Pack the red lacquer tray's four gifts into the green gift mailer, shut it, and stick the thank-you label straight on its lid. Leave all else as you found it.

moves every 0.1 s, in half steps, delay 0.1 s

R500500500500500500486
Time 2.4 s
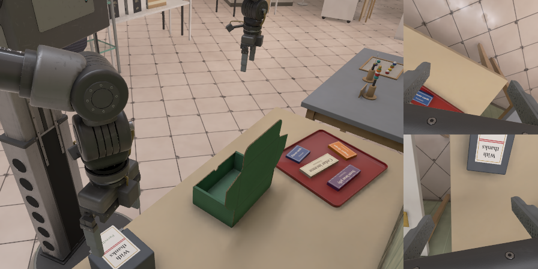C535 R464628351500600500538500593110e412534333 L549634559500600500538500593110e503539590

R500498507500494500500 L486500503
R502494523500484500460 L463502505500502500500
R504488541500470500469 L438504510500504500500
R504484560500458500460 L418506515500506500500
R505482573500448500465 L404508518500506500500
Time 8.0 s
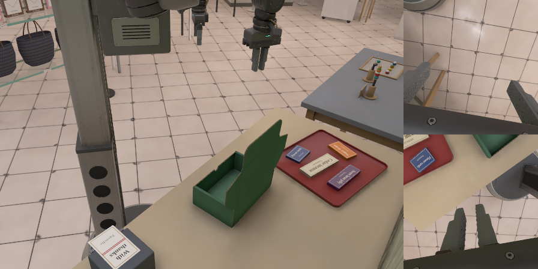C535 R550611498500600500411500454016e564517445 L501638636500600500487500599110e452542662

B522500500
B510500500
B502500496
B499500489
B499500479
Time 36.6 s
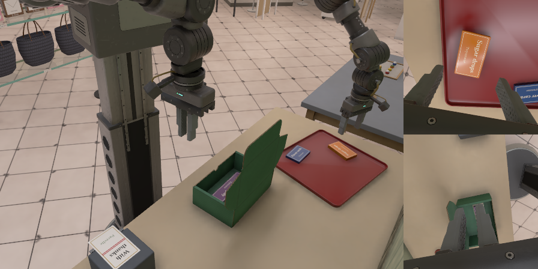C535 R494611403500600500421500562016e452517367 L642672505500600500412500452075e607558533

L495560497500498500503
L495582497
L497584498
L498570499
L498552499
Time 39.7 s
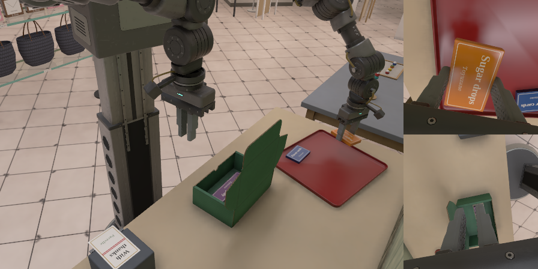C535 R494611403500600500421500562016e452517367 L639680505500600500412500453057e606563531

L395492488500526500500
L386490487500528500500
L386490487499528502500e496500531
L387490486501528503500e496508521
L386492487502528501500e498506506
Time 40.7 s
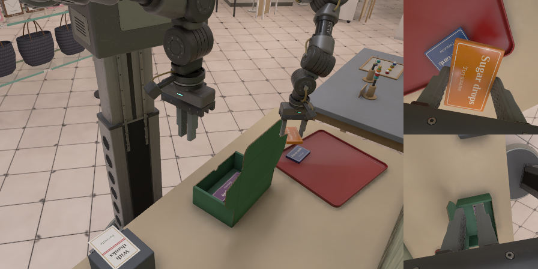C535 R494611403500600500421500562016e452518367 L584675498500600500400500499057e605562537

L398494452500530500500e493528405
L408496437500530500500e486528383
L415498425502528501500e477528372
L421498417502528501500e468526371
L425498410500528500500e458522372
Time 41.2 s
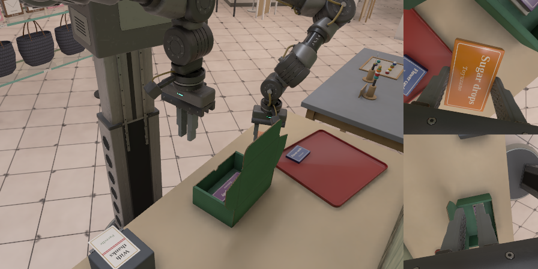C535 R494611403500600500421500562016e452518367 L558674484500600500403500525057e603570512

L430500410500528500500e452514377
L430500410500528500500
L430498410500528500500
L430502413500528500500
L434518418500526500500
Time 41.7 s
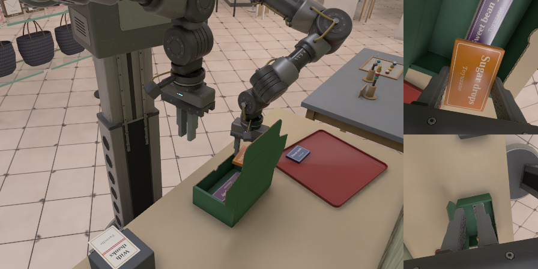C535 R494611403500600500421500562016e452517367 L540674461500600500413500549057e589574481

L444540432500522500500
L467560459
L490568486497504501500
L502558501
L503540502
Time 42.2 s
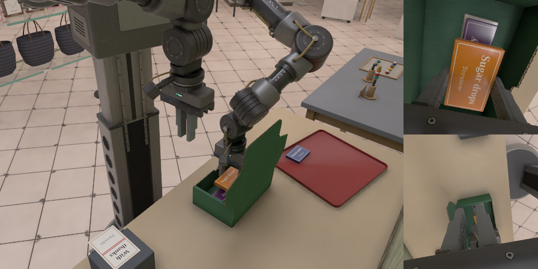C535 R494611402500600500421500562016e452518367 L528685446500600501421500561057e575583468

L502520501
L500508500500500500515
hold
hold
hold
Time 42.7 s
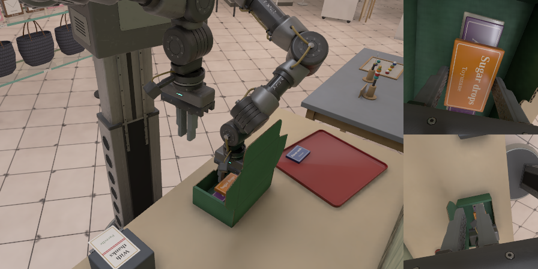C535 R494611403500600500421500562016e452518367 L528691447500600500421500562069e574586470

hold
hold
hold
hold
L500474500
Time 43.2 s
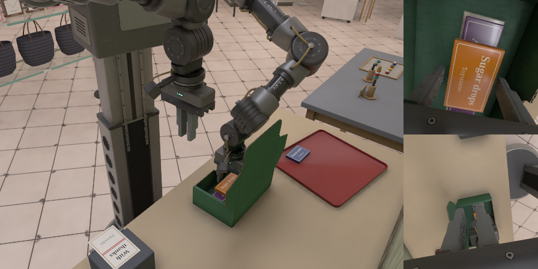C535 R494611403500600500421500562016e452518367 L529691447500600500421500562072e574586470

L502446501e515462488
L509424511
L520420528
L541444551
L557476573
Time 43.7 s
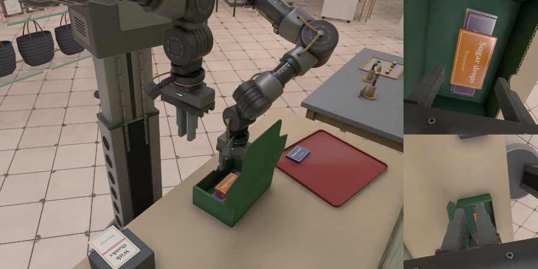C535 R494611402500600500421500562016e452518367 L530677449500600500421500562072e580577469

L565494586
L569498588
L568498586
L567498587e552480603
L568498586
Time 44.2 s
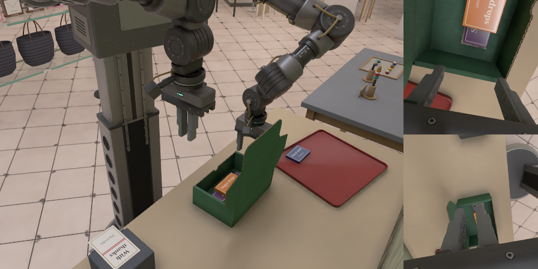C535 R495611403500600500421500562016e452518367 L547674470500600500421500562072e596572491

L571498578
L581498566
L593498552500502500500
L601496540500504500500e513474604
L605496533
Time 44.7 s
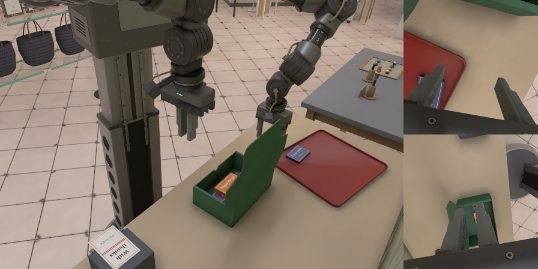C535 R494611403500600500421500562016e452518367 L567673488500600500422500562072e605565520

L602496531500504500500
L598496529
L582496525
L559498520501502498500
L531498511
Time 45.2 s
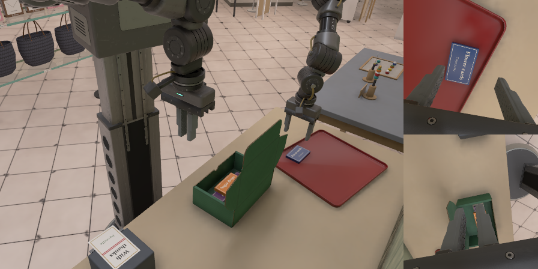C535 R494611403500600500421500562016e452518367 L592672496499600500423500564072e606559539

hold
hold
hold
hold
L501524496
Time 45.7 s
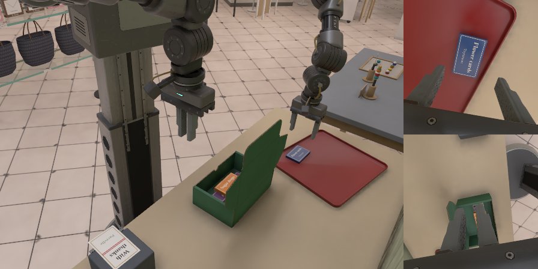C535 R494611403500600500421500562016e452517367 L596672498500600500424500565072e606558540

L498550492
L498574489500502500500
L499584487
L501578491498502499500
L499562497e490536472
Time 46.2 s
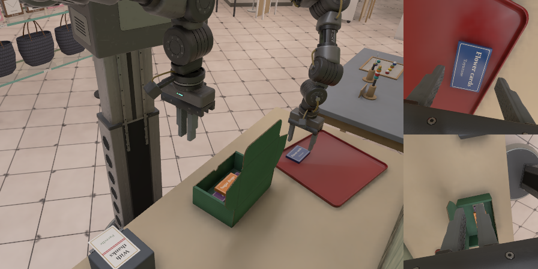C535 R494611403500600500421500562016e452517367 L596686496500600500424500566072e605567533

L500544500
L500530500
L500516500
hold
hold
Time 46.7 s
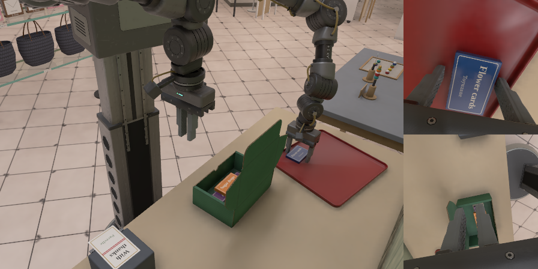C535 R494611403500600500421500562016e452517367 L596697495500600500425500566072e602574528

L499502502500500500460
L499502502500500500460
L500500500500500500460
L501500498500500500460
L501498498500500500490
L500486500500500500490
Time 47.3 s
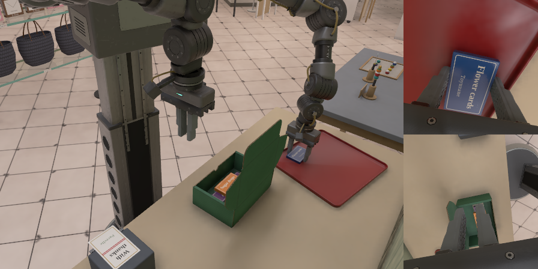C535 R494611403500600500421500562016e452518367 L596697495500600500425500566057e602574528

L499468502500500500490
L500444500
L500430500
L500434500
L498448499
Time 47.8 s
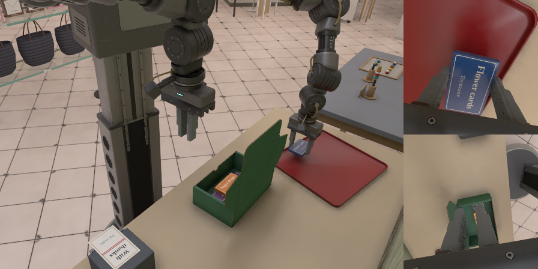C535 R494611403500600500421500562016e452518367 L596687495500600500425500566057e605567532

L498470499
hold
L500498500
hold
hold
B498500505
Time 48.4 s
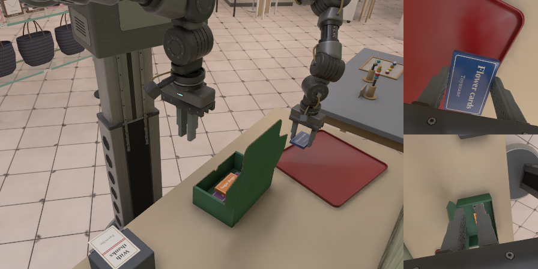C535 R494611403500600500421500562016e452518367 L596680495500600500425500566057e606563535

B492500518
L501500503 B485500536
R500498507 B479499552
L498498511 B475499560
R501496510 B474499562
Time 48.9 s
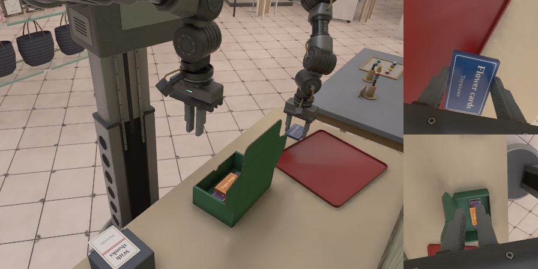C535 R500611410500600500416500554016e461518372 L593680512500600500419500559057e598563553

B476499556
B482499544
B490500525
R500504488
L504502491
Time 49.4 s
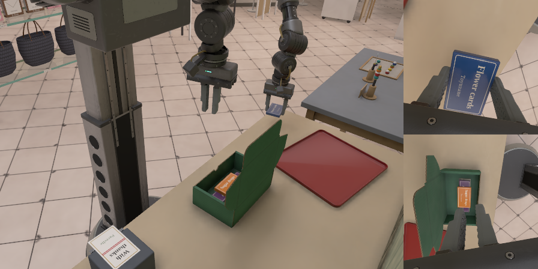C535 R508610431500600499407500538016e477517384 L580679547500600499410501543057e579563588

hold
L500500500
hold
hold
hold
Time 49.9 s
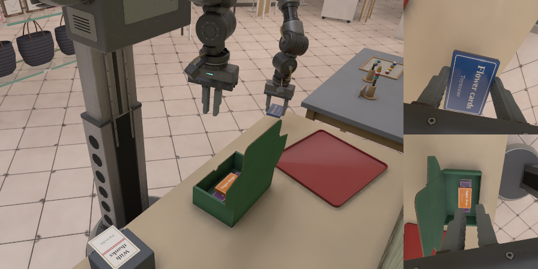C535 R508611430500600500408500538016e477518384 L581680546500600500410500543057e580563587

hold
hold
R498500499
R499500502 L497498498
R503504499508502496500 L487498480500502500500
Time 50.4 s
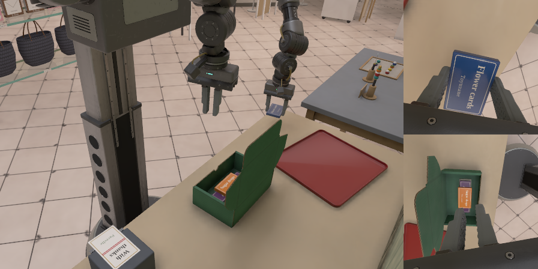C535 R508611429500600500408500538016e477518384 L581680546500600500410500543057e579563587

R509512494515502491500 L474496452
R514522486526504486500 L460494423500504500500
R518530483535506480500 L450494405500506500500
R522532481543508475500 L446494397500506500500
R522532481544508474500 L445492399500506500500
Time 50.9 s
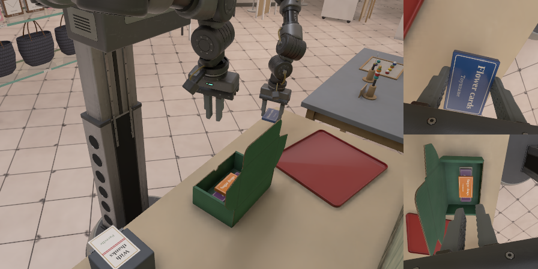C535 R511615428509598516409502541016e466526374 L574679532500600499411500546057e582566576

R524532482544508474500 L443492398500506500500e508514393
R525530483545508472500 L445494399500506500500e501516386
R527530482546508473500 L446494400500506500500
R525530480546508473500 L445494399500506500500
R525528480545508472500e435576493 L446494397500508500500
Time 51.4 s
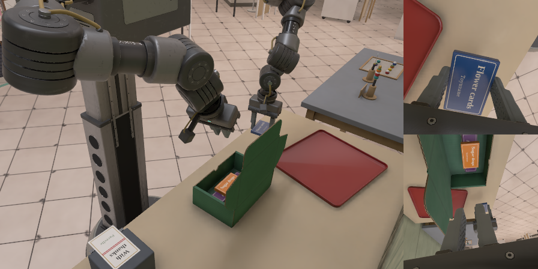C535 R518623423532580551413504548016e442548361 L560677506500600500414500550057e583571550

R524526478545508472500 L446494397500508500500
R524524478545508472500 L446492400500506500500
R524526478546508473500 L445494399500506500500
R523526477544508474500 L446494400500506500500
R523524477544508474500 L446494400500506500500
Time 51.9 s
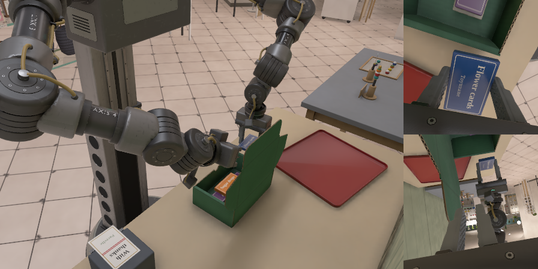C535 R524630418551545573417503556016e430568362 L545676479500600500417500556057e576574522

R520522477543508475500 L446492400500506500500
R519520479540506476500 L446494400500506500500
R514516483531506482500 L446500400498506499500
R509512489522504488500 L449510407498506499500
R506506494512504493500 L466534439
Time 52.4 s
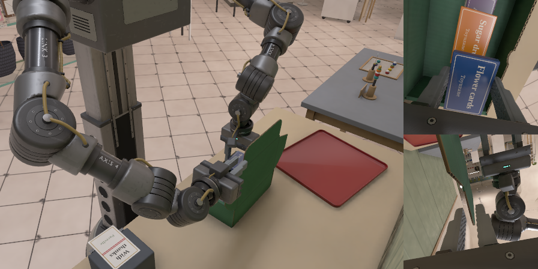C535 R529636412561506579421499561016e431589372 L531675453500600500420500560057e560576497

L484558473
L498560496
L502544501
L503524502
L502508501500500500515
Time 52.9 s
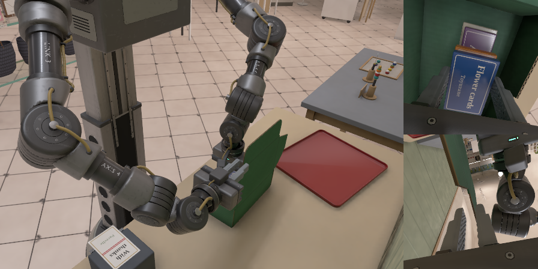C535 R530637411562500578422498562016e432593374 L527686444500600500421500561057e548583490

L500500500
hold
hold
hold
hold
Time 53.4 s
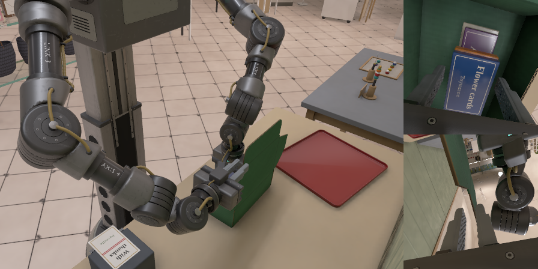C535 R530637411562500578422498562016e432593374 L527687444500600500421500561072e548583490

hold
R504500508 L502474501
R512500518499498497500 L506448506499500502486
R515498524 L519440529491500506500
R515498522 L535448556484500513469
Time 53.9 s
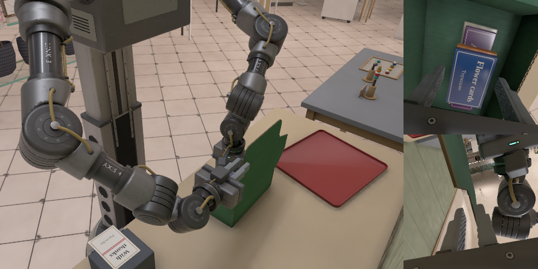C535 R531637412562500579421499562016e433593375 L527682444500600499421500561072e551580491

R510498514 L548464577478500519500
R504500508499500502484 L554476586474500521479
L554484588473500523500
R498500499 L550486584473500523491
L546486571469500525500
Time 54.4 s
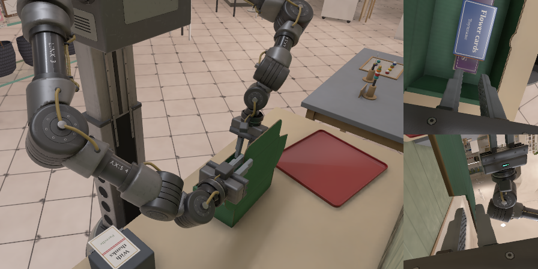C535 R533637415561500579421499561008e434594375 L539673463485597480421500561023e576576524

L544482560467500528500
L543478547460500531500
L540476538456500533500e498502623
L538474533454500537500
R498500499499500497500 L540472531454500537500
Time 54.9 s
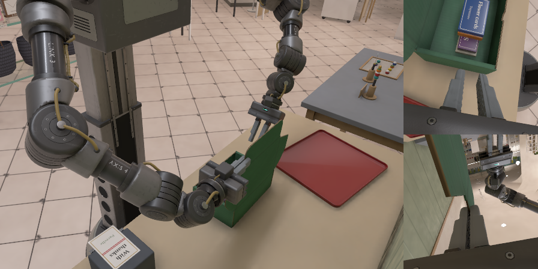C535 R533637415561500579421499561002e434594375 L550668478463579452421500561018e581576562

R494500501494500491500 L541470529452500536500
R489500505488500482500 L543470521452500536500
R483502511478500471500 L546472492452500533500
R480502516470500461500 L551474459450500532500
R475504517466498454500 L548476438454502530500
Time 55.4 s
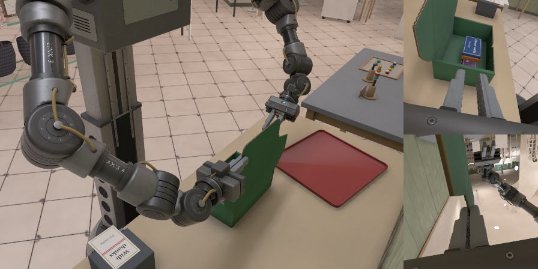C535 R531637417562500579422514561002e432593374 L561660483444539427421501561018e576583574

R473508518461498450500 L546480434459502526500
R473510518460500447500e493490493 L535486447468500520500
R475512520459500446500e496492495 L521490464477500513500
R474512521459500446500 L509494482
R475514520459500446500
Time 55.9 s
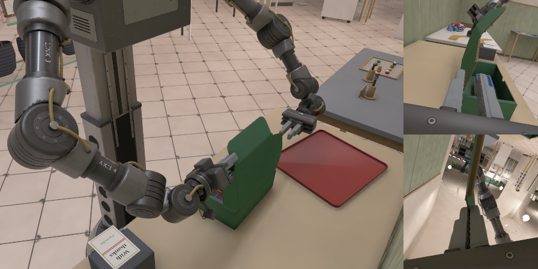C535 R524639421561500579439563548002e429591373 L572655470438502421421506562018e568599554

R476516518459500446500
R479520517459500446500
R483522515459500449500
R484522513459500449500
R489520509459500446500 L500500500499500502500
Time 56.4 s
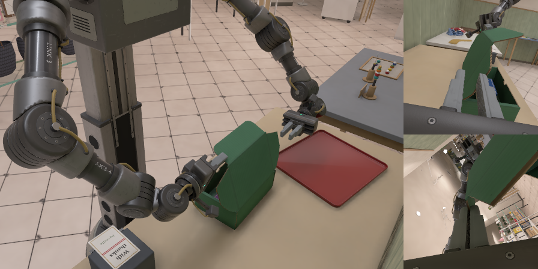C535 R519643426561500579477596518002e429592373 L572655469439500421421506561018e567600552

R494518506459500446500
R499516502459500446500
R503516499459500449500
R504514498463500454500
R504512498467500459500
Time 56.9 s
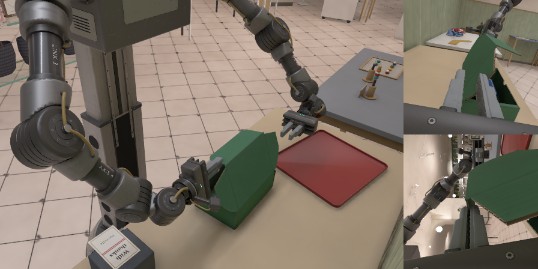C535 R517648427561500579524595482002e431594375 L572655469439500421421506561018e567600552

R504508498475500469500
R503506499483500479540e516502505
R503504499491500489500
hold
hold
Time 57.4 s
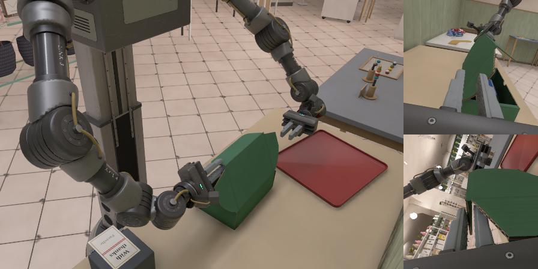C535 R518650426561500579546581465018e435595376 L572655469439500421421506561018e567600551

hold
R499500502
hold
L500500500
R501498498
R508486496
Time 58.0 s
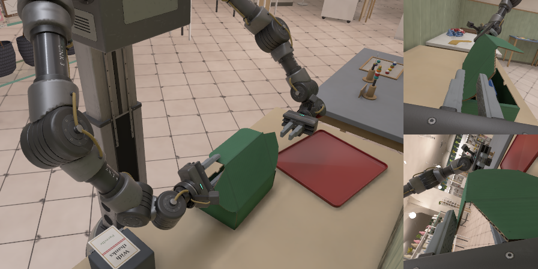C535 R518650426561500579546581464042e435595376 L572655469439500421421506561018e567600551

R515470488
R517462485
R513464480500500500497
R491476463498500496497
R465488444494500491487
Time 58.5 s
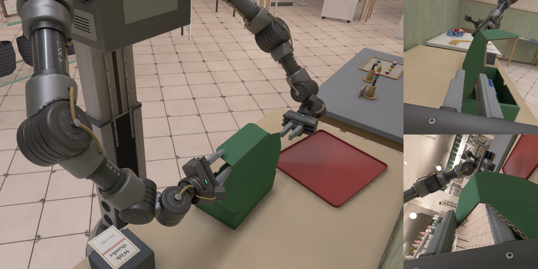C535 R521643423561500579546581464040e435590373 L572655469439500421421506561018e567600551

R451496432482500476500
R451498432470500461491
R461506436463500451500
R477516444459500446500
R501534455457500445500
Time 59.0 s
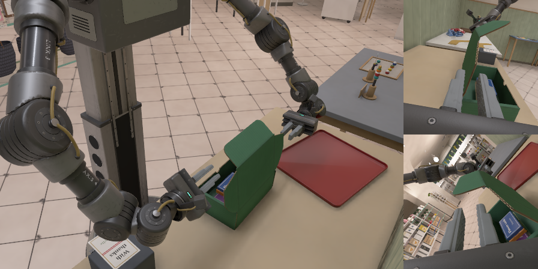C535 R511642407562500579563559450018e427588370 L572655469439500421421506561018e567600551

R521546468457498445500
R529548478461500450500
R527542482468500457500
R518532488477500470500
R512522493484502480500
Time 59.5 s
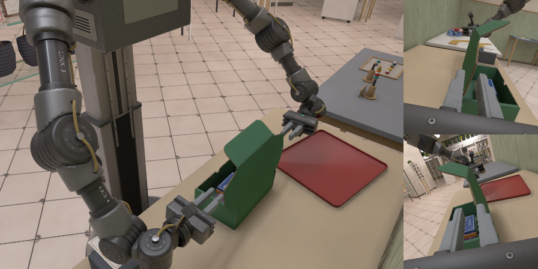C535 R515652398561500579579506439018e435604384 L572655469439500421421506561018e567600551

R507510497492502490500
R504504501
hold
hold
R500500500
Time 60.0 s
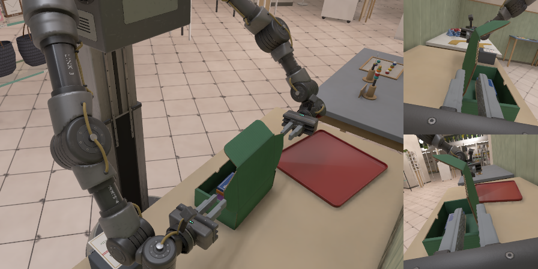C535 R516655397561500579579494439018e439608390 L572655469439500421421506561018e567600551

R502498501498500496500 L497498501498500496500
R506496506492498490500 L494496498492498490500
R512496518492498487500 L486496488492498487500
R524496533492498490500 L474498474492498490500
R531498540496500495500 L469498463494500494500
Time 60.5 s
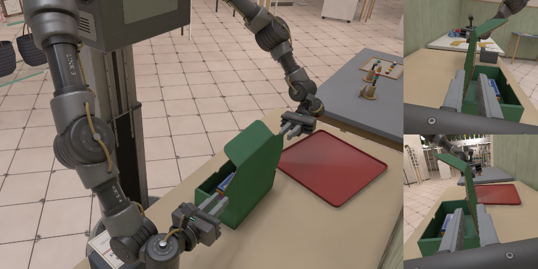C535 R518654400561500579579486440018e440608390 L570654468439500421421514560018e567600553

R531498540 L466500461
R522500532 L477500470
L488500485
R502500504498500499482 L496498495500500500482
hold
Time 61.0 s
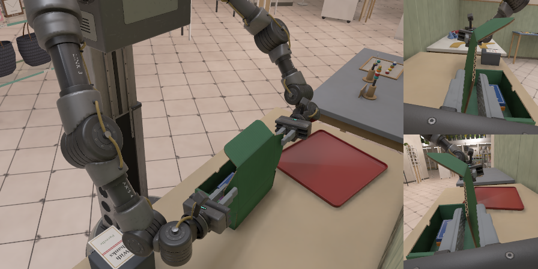C535 R524654407561500579578484440018e444609392 L564654460439500421422516560018e566601551

L500500500
hold
hold
hold
R500500500501504498500 L499502502500496500500
R499500502501512498500 L498502503499488502500
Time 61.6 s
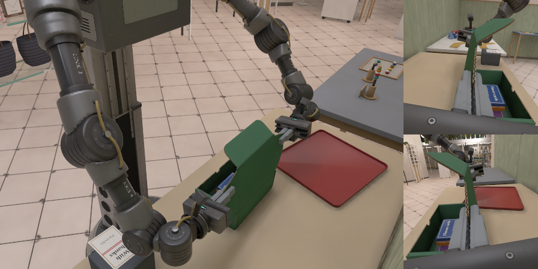C535 R524654407561500579578483440002e444609392 L564654460439500420421516560002e566601551

R497502505504522498500 L495502504498476503500
R494500508505532496500 L491504506495466504500
R493500510508540496500e465472455 L488504507495460504500
R492502512508546496500e458468451 L488504504494456506500
R492502512508548496500e452484468 L486504503493452507500
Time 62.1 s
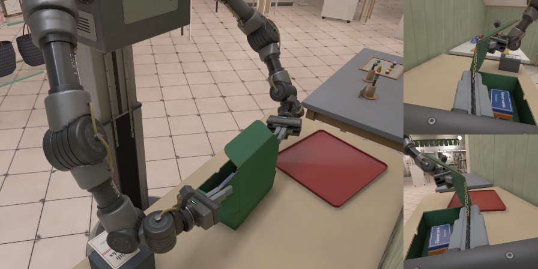C535 R523655408579495561559483421002e438606387 L563655461462496408408517537002e561606565

R491502513508548496500e452504492 L484502502493450507500
R494502513507546497500e453520510 L484502502494454506500
R498500511507542497500e462528521 L487502501494458506500
R501500510505534496500e477528523 L490502501495464504500
R500500507504526498500 L493502500495474504500
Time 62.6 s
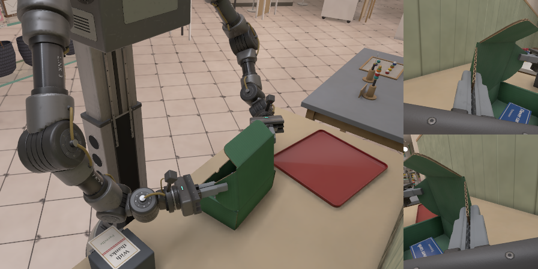C535 R521655411597490524522487403002e426607385 L560655462503490401401513496002e545616578

R501500506504516498538 L496502499498484503538
R502500501
hold
hold
hold
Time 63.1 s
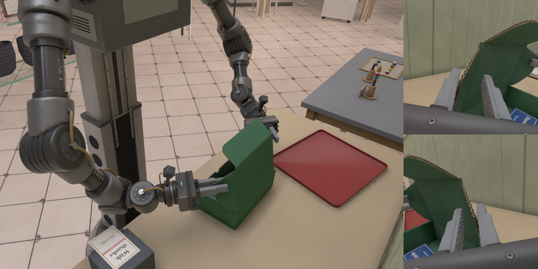C535 R521655412598488514513488401026e425611388 L559655462513489401402511486039e539620579

hold
hold
hold
R501500503499496502507 L498498499500506500507
R506498506501486503500 L496496495502514501500
R509494511501474506522 L492494487505526503520
